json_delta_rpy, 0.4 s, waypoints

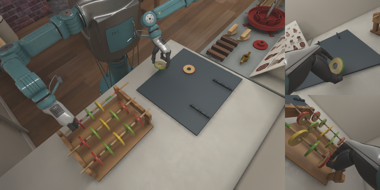R 551 -491 104, 0 0 -100, 99 13 0, 0, tips 16 36 125, 17 54 126, 6 45 67. L 503 16 69, 12 -26 -96, -94 -34 -2, 41, tips 15 -8 124, 15 -85 125, 7 -43 67. Base. Camera 979 -421 742, -47 30 -83, 62 78 -7

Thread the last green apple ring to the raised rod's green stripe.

{"right": {"position": {"x": -0.1, "y": 0.0, "z": 0.1}, "thumb": {"thumb_x": 0.3, "thumb_y": 6.5, "thumb_z": -2.0}, "index": {"index_x": 0.9, "index_y": -5.6, "index_z": -1.6}, "middle": {"middle_x": 0.0, "middle_y": 0.0, "middle_z": -0.1}}, "left": {"position": {"x": 1.9, "y": -92.1, "z": 25.3}, "rotation": {"roll": -26.1, "pitch": -6.9, "yaw": -5.0}, "grip": 0.27, "thumb": {"thumb_x": 0.6, "thumb_y": -5.5, "thumb_z": 0.0}, "index": {"index_x": -0.4, "index_y": 4.8, "index_z": 0.0}, "middle": {"middle_x": 0.0, "middle_y": -1.0, "middle_z": -1.2}}, "base": {"forward": 0.1, "left": -0.1, "turn_left": 0.0}}
